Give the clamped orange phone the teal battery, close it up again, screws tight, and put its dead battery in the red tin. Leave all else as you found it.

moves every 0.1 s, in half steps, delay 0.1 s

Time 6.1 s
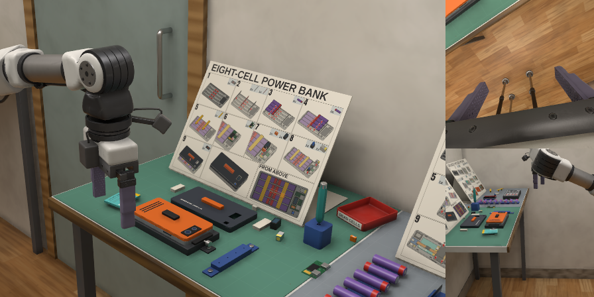C522 R459614456499600500553500415110e387574508

hold
B504500500
B514499500
B529497500
B543496500
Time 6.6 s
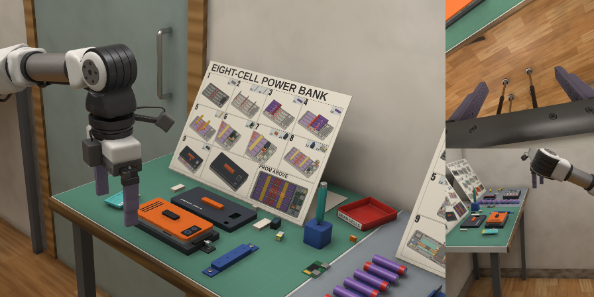C522 R461613457500600500553500415110e389574509

B554495500
B562495500
B566494500
B565494500
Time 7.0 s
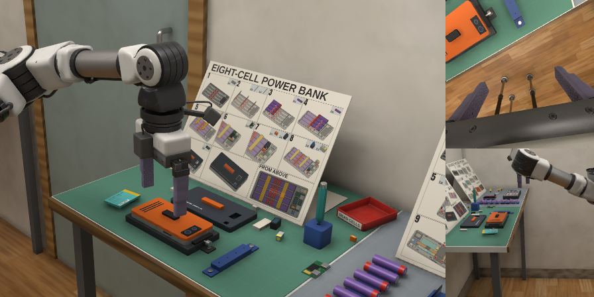C522 R482613467499600500553500415110e407574518

B560494500
B553495500
B542496500
B529498500
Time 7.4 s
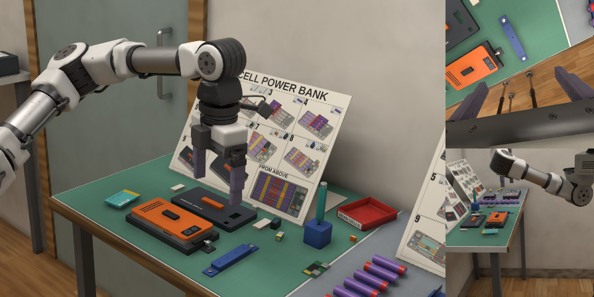C522 R503614478499600499553500415110e430574529

B514499500
hold
hold
hold
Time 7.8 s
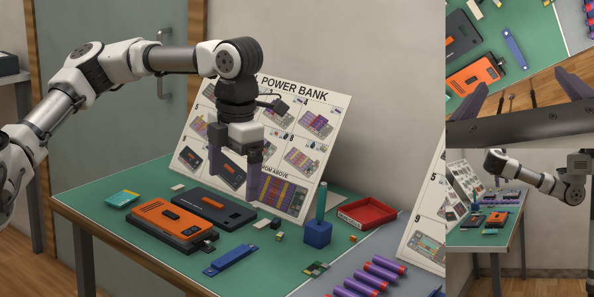C522 R508614481499600499553500415110e437574533

hold
hold
hold
R487510513500478500500
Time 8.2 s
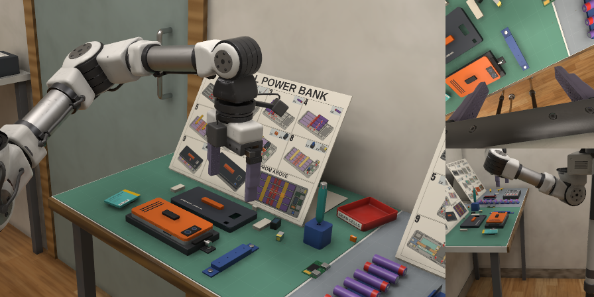C522 R508614481499600500553500415110e436574532

R473520529500452500500
R456530546500424500500e439506527
R446536556500406500460e429518533
R441542560500396500460
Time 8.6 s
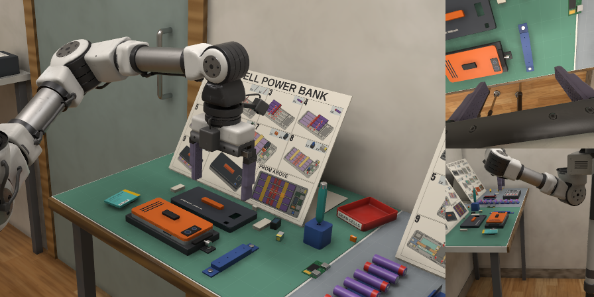C522 R502618487499600500581500441110e429574536

R439542562500394500460e415514526
R439540562500396500460e417522525
R441542562500396500460
R441542562500396500460e415518512
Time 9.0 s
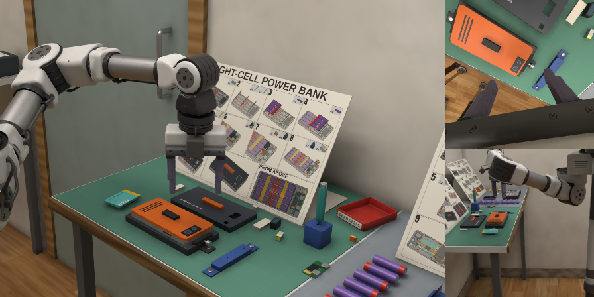C522 R490627500500600500599500510070e412578542

R442540558500398500467e419524511
R454538548500418500500e436522507
R469536533500442500500
R483522517502470500500
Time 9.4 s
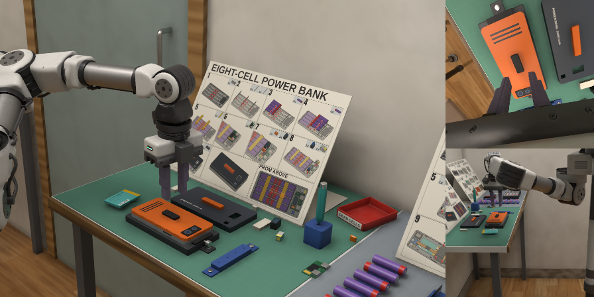C522 R479635510500600500574500567030e396582544

R494508506
hold
hold
R500526498498500500500
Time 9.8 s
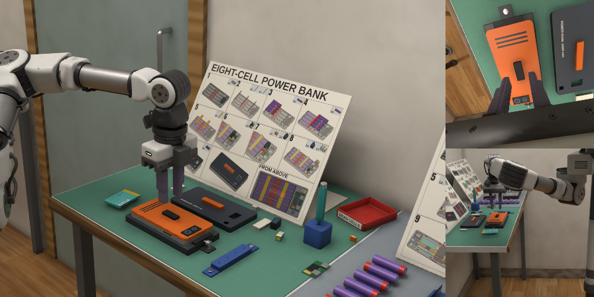C522 R478637512500600501568500574030e393582543

R500548496
R500554496498502502500
R502538498
R500520500
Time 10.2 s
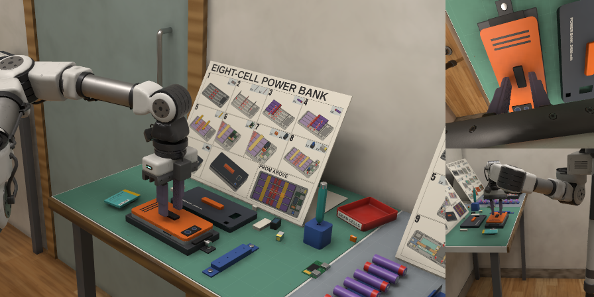C522 R478645511499600499568501573030e394585545

hold
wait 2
R500500500500500500470
hold
hold
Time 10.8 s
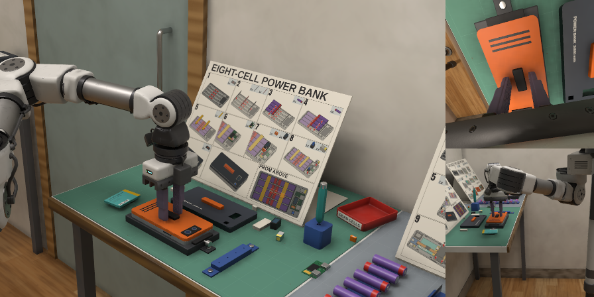C522 R478647511499600499568501573030e394586545

hold
hold
hold
hold
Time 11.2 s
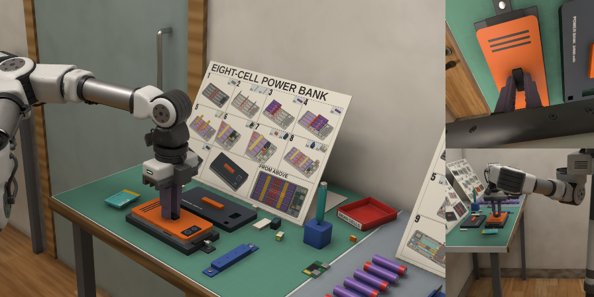C522 R478647511499600499568501573015e394586545

hold
R500492498
R500482500
R496466510500506500500
R489462526500518500500
R473472561500544500500
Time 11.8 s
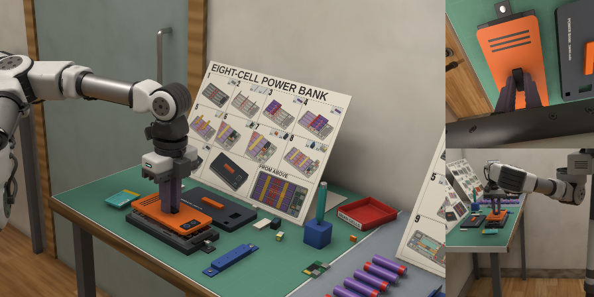C522 R477642512499600499570501571015e393585545

R458488594500568500500
R447498614500582500500
R447500618500586500500
R447500618502586500500e438518487
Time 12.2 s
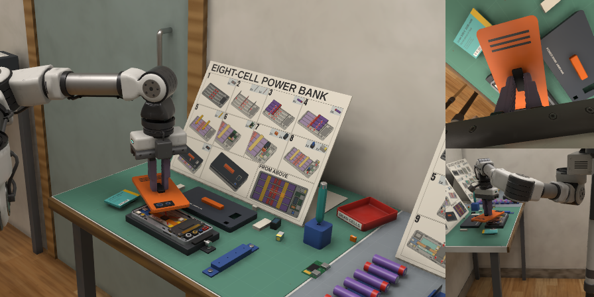C522 R469640531500600499595501531015e382592545

R447500618502586500500e447502484
R447498618502586500500e457504486
R447502616502586502500e465496487
R451512610502580502500e472496489
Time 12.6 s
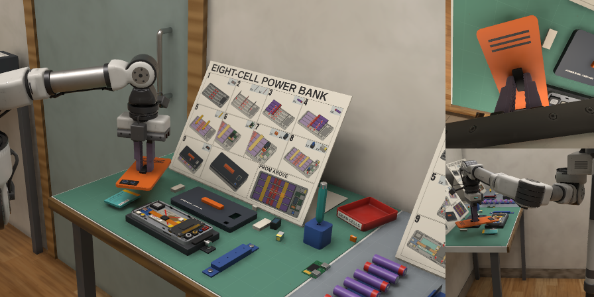C522 R459640555500600498596499472015e371596542

R456524598502572500500
R471544569500550500500
R484560539502528500500
R495556516502512500500
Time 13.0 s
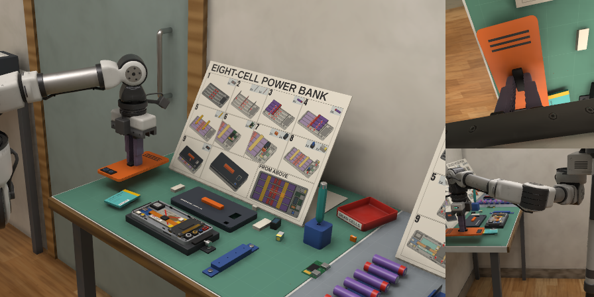C522 R451646572499600498575499434015e367598541

R498540504
R500520500
hold
hold
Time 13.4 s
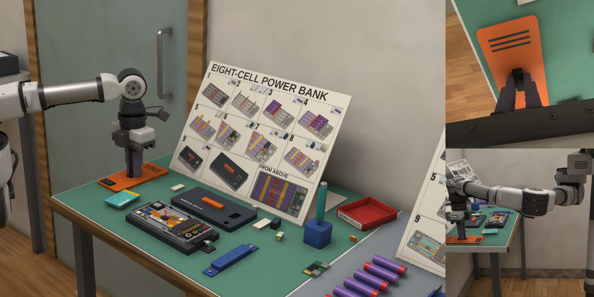C522 R450653573500600499573500432015e366603541

R500502500
R500504500
hold
hold
R500502500
R500500500500500500515
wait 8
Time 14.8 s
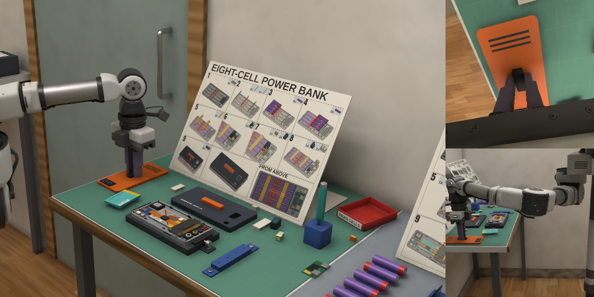C522 R450653573500600499573500432025e366603541

hold
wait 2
R504472498
R510444492
R535428475
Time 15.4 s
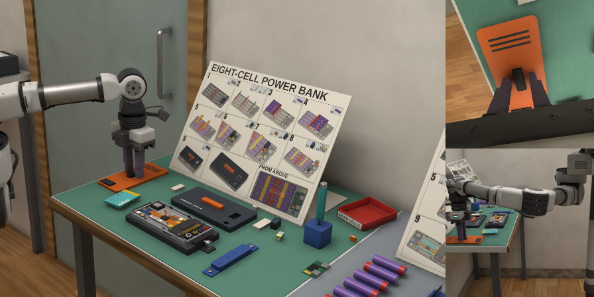C522 R450652573500600499573500432030e366602541

R560434458
R586446444
R597460434500500500505
R603468430
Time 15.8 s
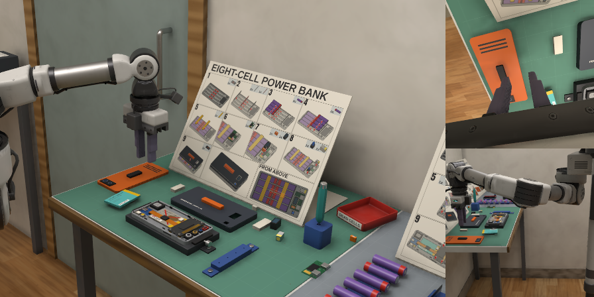C522 R461638566500600500573500432030e375594543

R603470430
R603468430
R603468428
R603468430
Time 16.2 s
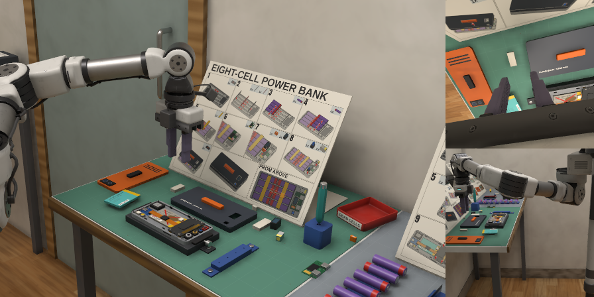C522 R482632551499600500573500432035e393589546

R603470430
R603470430
R603470430
R603468430
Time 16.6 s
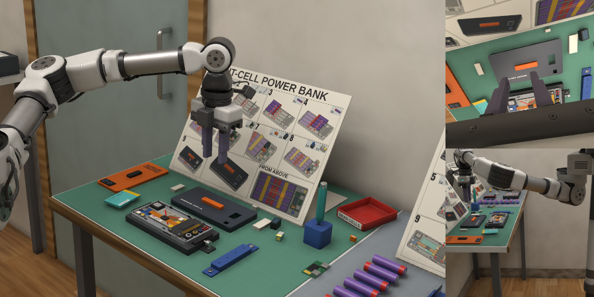C522 R503626537499600500573501432035e414584543

R603468430
R603468430
R605468430498502498500
R605468430
